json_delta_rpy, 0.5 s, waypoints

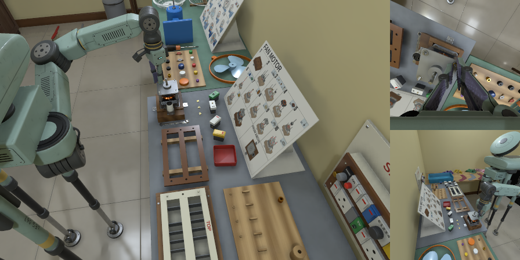R 518 380 131, 0 0 -100, -39 92 0, 7. Base. Camera 571 -477 770, 6 66 -75, 99 -14 -4

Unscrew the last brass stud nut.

{"arm": {"position": {"x": -2.8, "y": 3.3, "z": 0.0}, "rotation": {"roll": 0.2, "pitch": -0.2, "yaw": 41.4}, "grip": 0.04}}
